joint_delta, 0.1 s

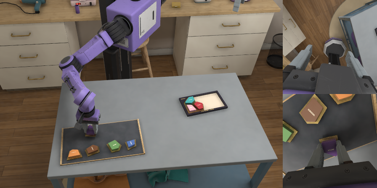R joints 128 122 73 90 20 135 -16, 219 -702 43, 0 -1 -100, -91 -42 0, 35. L joints 149 1 9 56 33 -116 46, 551 210 340, 0 0 -100, 1 -100 0, 94. Torso joints 686. Base. Camera 821 -1256 1078, -36 60 -71, 86 51 0

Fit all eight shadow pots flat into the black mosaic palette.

R469481519543524519442493 L499500500499500500500500 B500500500
